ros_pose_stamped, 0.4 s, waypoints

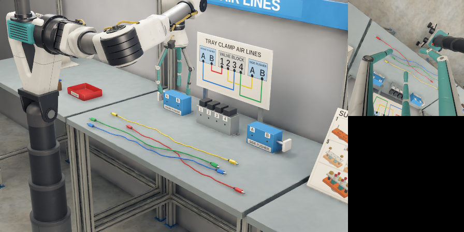R 239 -473 364, 0 0 -100, 0 100 0, 91, tips 0 -52 206, 46 26 206, -46 26 206. Base. Camera -1097 -1633 980, 70 61 -38, 66 -75 0
pose: {position: {x: 0.2394, y: -0.4730, z: 0.3644}, orientation: {x: 0.000, y: -1.000, z: 0.000, w: 0.000}}
gripper: {position: 0.0915}
thumb: {thumb_x: 0.0000, thumb_y: -0.0516, thumb_z: 0.2063}
index: {index_x: 0.0456, index_y: 0.0258, index_z: 0.2063}
middle: {middle_x: -0.0456, middle_y: 0.0258, middle_z: 0.2063}
base: {forward: 0.0000, left: 0.0000, turn_left: 0.000}

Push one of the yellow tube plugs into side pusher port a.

pose: {position: {x: 0.2395, y: -0.4730, z: 0.3644}, orientation: {x: 0.000, y: -1.000, z: 0.000, w: 0.000}}
gripper: {position: 0.0312}
thumb: {thumb_x: 0.0000, thumb_y: -0.0136, thumb_z: 0.2018}
index: {index_x: 0.0210, index_y: 0.0120, index_z: 0.2029}
middle: {middle_x: -0.0210, middle_y: 0.0120, middle_z: 0.2029}
base: {forward: 0.0002, left: 0.0000, turn_left: 0.000}
